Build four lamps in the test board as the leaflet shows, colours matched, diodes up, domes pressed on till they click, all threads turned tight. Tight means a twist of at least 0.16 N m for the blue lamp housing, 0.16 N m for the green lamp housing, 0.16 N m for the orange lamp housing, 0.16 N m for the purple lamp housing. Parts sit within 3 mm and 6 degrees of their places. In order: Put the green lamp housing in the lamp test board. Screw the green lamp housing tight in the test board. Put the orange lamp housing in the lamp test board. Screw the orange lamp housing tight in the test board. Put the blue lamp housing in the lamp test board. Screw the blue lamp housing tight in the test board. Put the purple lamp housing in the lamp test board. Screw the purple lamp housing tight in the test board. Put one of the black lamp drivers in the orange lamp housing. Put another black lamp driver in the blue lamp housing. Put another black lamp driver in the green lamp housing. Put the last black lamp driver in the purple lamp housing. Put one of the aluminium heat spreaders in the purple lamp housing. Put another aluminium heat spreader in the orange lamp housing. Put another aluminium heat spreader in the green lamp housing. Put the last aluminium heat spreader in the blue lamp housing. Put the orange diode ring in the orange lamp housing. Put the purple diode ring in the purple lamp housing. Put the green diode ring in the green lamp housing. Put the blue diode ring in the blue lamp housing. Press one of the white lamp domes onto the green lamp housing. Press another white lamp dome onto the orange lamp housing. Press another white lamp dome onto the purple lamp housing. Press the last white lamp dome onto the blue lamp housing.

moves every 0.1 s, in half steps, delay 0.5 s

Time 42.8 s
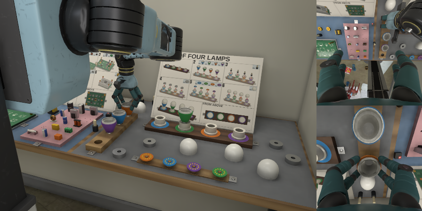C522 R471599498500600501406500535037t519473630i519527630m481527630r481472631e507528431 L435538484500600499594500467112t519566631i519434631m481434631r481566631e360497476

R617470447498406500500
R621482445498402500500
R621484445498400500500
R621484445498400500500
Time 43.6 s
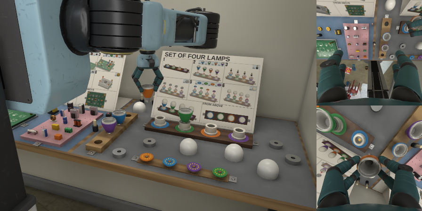C522 R497579486499600501407500463037t519473630i519527630m481527630r481472631e531518417 L435538484500600499594500467112t519566631i519434631m481434631r481566631e360497476

R619486447500402500500e534486433
R619488445498402498500e527488439
R617496447500404498500e523490442
R606522451500412498500
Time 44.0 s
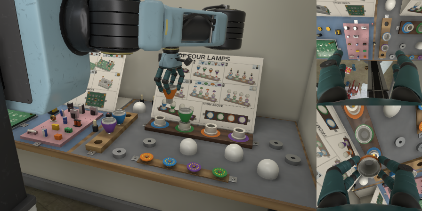C522 R518576477500600501444500417037t519473630i519527630m481527630r481472631e542516404 L435538484500600499594500467112t519566631i519434631m481434631r481566631e360497476

R589550460500424500500
R557566472500450498500
R528564487500474498500
R507544495
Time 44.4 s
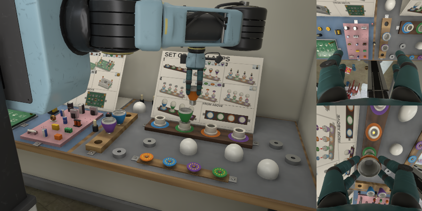C522 R539574468500600500500500400037t519473630i519527630m481527630r481472631e547514391 L435538483500600499594500467112t519566631i519434631m481434631r481566631e360497476

hold
hold
Rt499511498m501481495
hold
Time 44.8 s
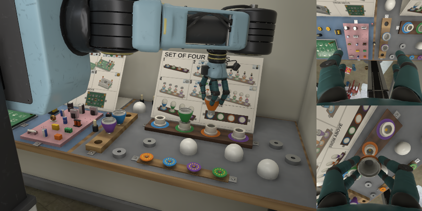C522 R551584463499600500534500406037t519473630i519527630m481527630r481472631e548517387 L435538483500600499594500467112t519566631i519434631m481434631r481566631e360497476

hold
hold
R496498500
hold
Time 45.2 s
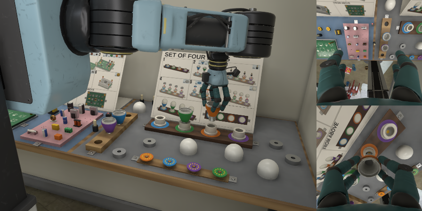C522 R551587463500600500535500406038t519473630i519527630m481527630r481472631e548517387 L435538483500600499594500467112t519566631i519434631m481434631r481566631e360497476

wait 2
R496512500
R496526500
R496538498
R498536498500508500500
R498526498500544500500
R498512498500584500500
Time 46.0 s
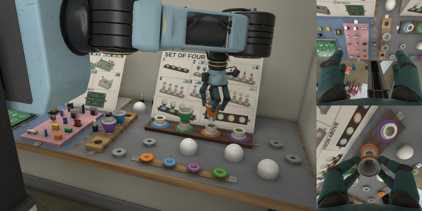C522 R551587463500600500535500406038t519473630i519527630m481527630r481472631e548518387 L435538483500600499594500467112t519566631i519434631m481434631r481566631e360497476

R498502500500614498500
R498500500500626498500
R498500500500628500500
R498500500500628500500e499496506
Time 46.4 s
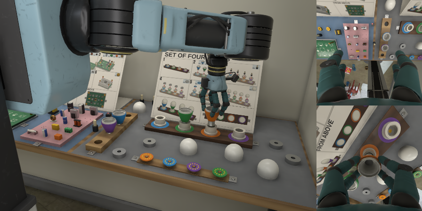C522 R551594463500600500528500404038t519473630i519527630m481527630r481472631e548520388 L435538484500600499594500467112t519566631i519434631m481434631r481566631e360497476

R498500500500630500500
R498500500500630498500
R498500500500630500500
R498500500500628500500
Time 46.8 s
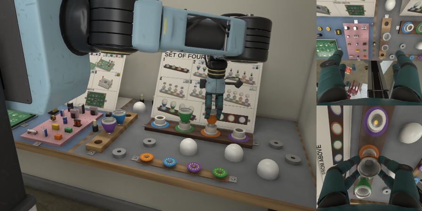C522 R551594463500600500467500405038t519473630i519527630m481527630r481472631e548521388 L435538483500600499594500467112t519566631i519434631m481434631r481566631e360497476

R498500500500628500500
R498500500500628500500
R498500500500628500500
R498500500500630500500
